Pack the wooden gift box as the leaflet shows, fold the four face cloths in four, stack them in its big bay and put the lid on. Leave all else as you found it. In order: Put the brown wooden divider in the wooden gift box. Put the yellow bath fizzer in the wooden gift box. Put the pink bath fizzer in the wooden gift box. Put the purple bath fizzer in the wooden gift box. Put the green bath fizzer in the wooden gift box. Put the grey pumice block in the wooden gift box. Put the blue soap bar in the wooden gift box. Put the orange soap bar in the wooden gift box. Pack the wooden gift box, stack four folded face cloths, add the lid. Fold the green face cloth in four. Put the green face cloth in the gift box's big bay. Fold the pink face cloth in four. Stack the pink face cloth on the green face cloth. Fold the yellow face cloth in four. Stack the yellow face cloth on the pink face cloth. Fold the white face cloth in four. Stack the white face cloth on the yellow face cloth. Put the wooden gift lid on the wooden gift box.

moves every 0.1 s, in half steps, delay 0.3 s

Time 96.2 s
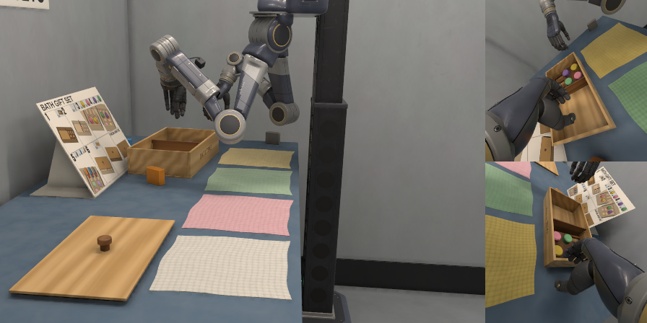C515 R480588740502600498436499423052t515513625i521580626m504580625r488581622l473583609e543582729 L450571656500600500491500400030t515476624i521431625m504431625r488430621l473428609e493573608

R520502520502496500500e521496524
R520500520502496500500e520496520
R520500520502496500500t500503500i500497500m500498500r500498500l500497500e520494518
R539502526505492505500t500504500i500498500m500499500r500497500e554484524
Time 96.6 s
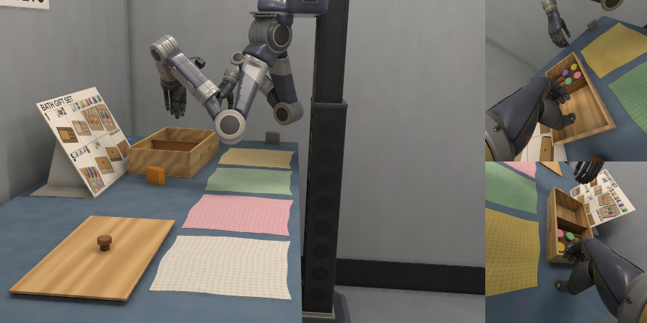C515 R483588744501600499439500421052t515513625i521580626m504580625r488581622l473583609e547581735 L450571656500600500491500400030t515476624i521431625m504431625r488430621l473428609e493573608

R565504537508488510500t500502500m500499500r500498500l500498500e598464529
R580502543511486515500t500504499i500497499m500499500r500499500e630436523
R585502540512486518500t500501500i500499500e642410503
R588504535514486518500m500498500e629394479
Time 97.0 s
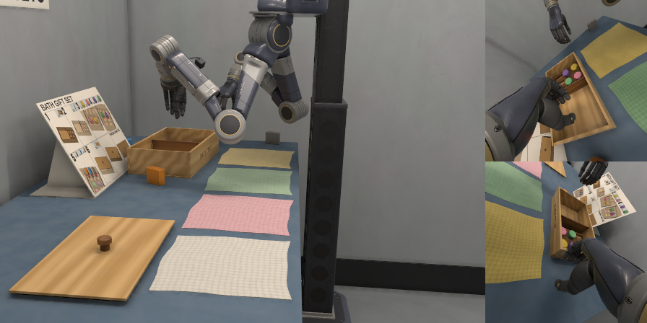C515 R489588749499600501442500419049t515515625i521578626m504579625r488579622l473581609e554579739 L450572656500600500491500400030t515476624i521431625m504431625r488430621l473428609e493573608

R586506534514486518500m500499500e595408450
R586506534514486518500
R586506534514484516500
R588506537513484516500e508476438
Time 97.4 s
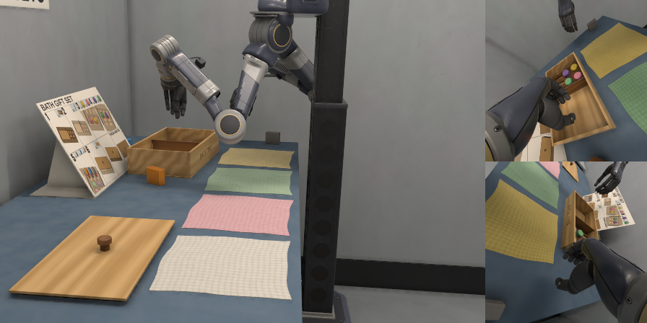C515 R507588758486599509451501413046t515517624i521577625m504578625r488578622l473580609e583561740 L450571656500600500491500400030t515476624i521431625m504431625r488430621l473428609e493573608

R586508536512486518500e498486450
R571516530511488515500
R552526522510490509500
R530540512505494503500
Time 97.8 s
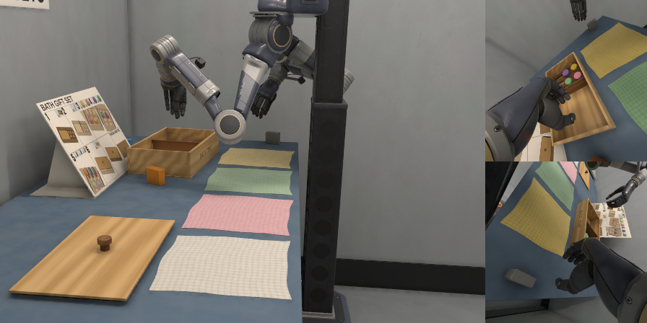C515 R525588767471594516461504408046t515517625i521577626m504577625r488578622l473580609e591550725 L450571656500600500491500400030t515476624i521431625m504431625r488430621l473428609e493573608

R509550504
R500546502
R500534500
R500520498
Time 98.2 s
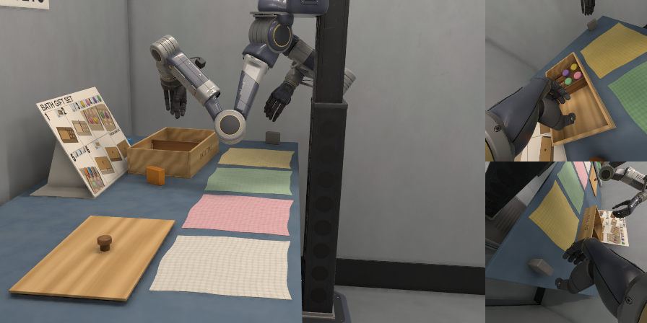C515 R537593772462590520467507406046t515517625i521577626m504577625r488578622l473580609e591548719 L450571656500600500491500400030t515476624i521431625m504431625r488430621l473428609e493573608

hold
hold
hold
hold
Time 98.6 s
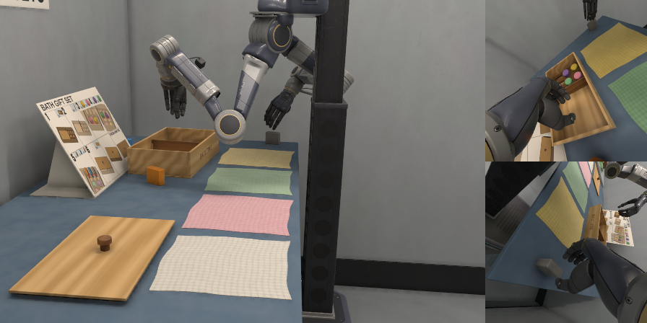C515 R536601772462590520467507406046t515517625i521577626m504577625r488578622l473580609e589550719 L450571656500600500491500400030t515476624i521431625m504431625r488430621l473428609e493573608

R500508500
R501516502
R501524502
R500530500
R500534500500498500500
R500532502
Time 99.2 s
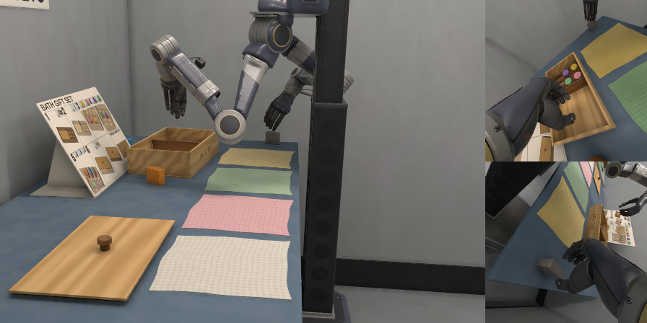C515 R537603772462590520467507406046t515517625i521577626m504577625r488578622l473580609e589551719 L450571656500600500491500400030t515476624i521431625m504431625r488430621l473428609e493573608

R501526502
R502518500
R500510500
hold
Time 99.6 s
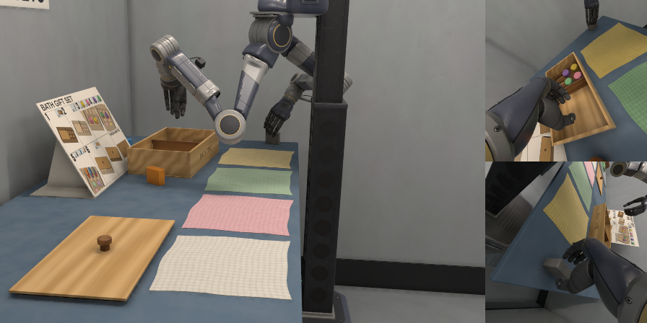C515 R536609772462590520468507406046t515517625i521577626m504577625r488578622l473580609e588552720 L450571656500600500491500400030t515476624i521431625m504431625r488430621l473428609e493573608

hold
hold
hold
Rt500505500i500494500m500495500r500495500l500495500
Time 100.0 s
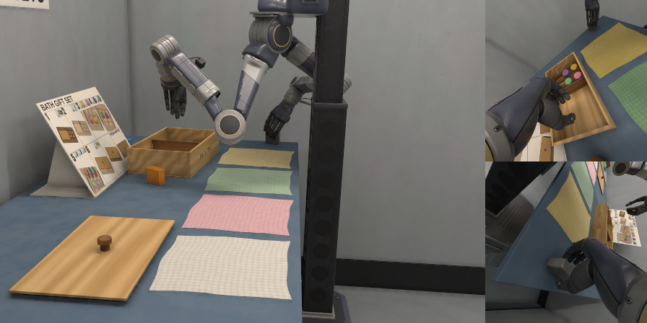C515 R536611772462590520468507406046t515517625i521577626m504577625r488578622l473580609e588553720 L450571656500600500491500400030t515476624i521431625m504431625r488430621l473428609e493573608

hold
Rt500505500i500494500r500495500l500495500
Rt500505500i500494500m500495500r500495500l500495500
Rt500504500i500494500r500495500l500495500
Rt500505500i500494500m500495500r500495500l500495500
Rt500505500i500494500m500495500r500495500l500495500
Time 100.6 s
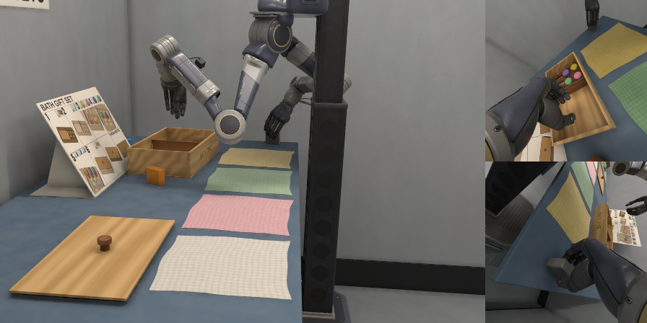C515 R536611772462590520468507406035t515522625i521571626m504573625r488573622l473575609e588553720 L450571656500600500491500400030t515476624i521431625m504431625r488430621l473428609e493573608

Rt500505500i500494500r500495500l500495500
Rt500505499i500498499m500495500r500495500l500495500
Rt500500499i500499499m500495500r500495500l500495500
Rm500495500r500495500l500495500
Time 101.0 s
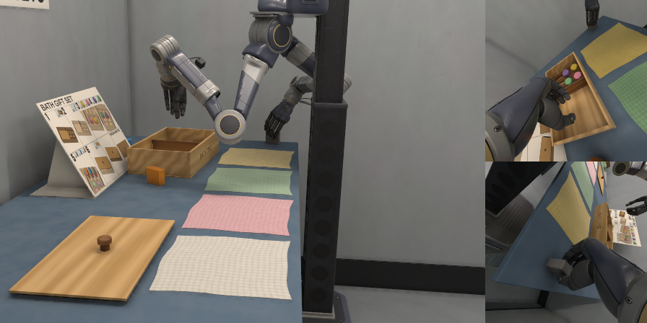C515 R536611772462590520468507406023t515527625i521564626m504566625r488566622l473568609e588553720 L450571656500600500491500400030t515476624i521431625m504431625r488430621l473428609e493573608

Rt500505499i500495499m500501500r500495500l500495500
Rt500513497i500493498m500501499
Rt501518496i499491498m500500499r500498499
Rm500498499r500497499
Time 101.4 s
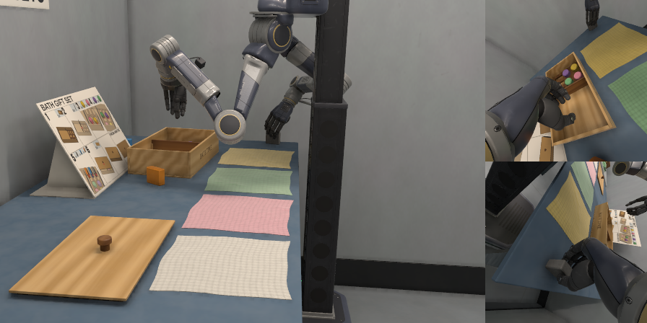C515 R536611772462590520468507406022t515526624i521564625m504562626r488561622l472562609e588553720 L450571656500600500491500400030t515476624i521431625m504431625r488430621l473428609e493573608

hold
Rt500515496i500490497
hold
Rm500498499
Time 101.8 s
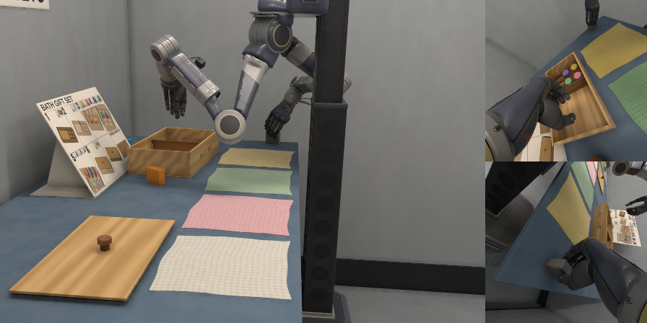C515 R536611772462590520468507406019t516529624i521563626m504563625r487561622l473559609e588553720 L450571656500600500491500400030t515476624i521431625m504431625r488430621l473428609e493573608

hold
hold
R500504500
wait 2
R500492500
R500480500
R498464501t499515496r501496498
R493448502
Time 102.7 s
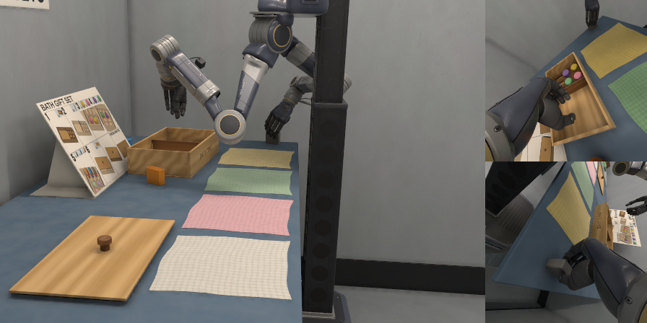C515 R536611772462590520468507406019t516528624i521563626m504563625r487560622l473559609e588553720 L450571656500600500491500400030t515476624i521431625m504431625r488430621l473428609e493573608

R483434502
R471426501
R460430496502500500500r500498499
R452440488502498500500
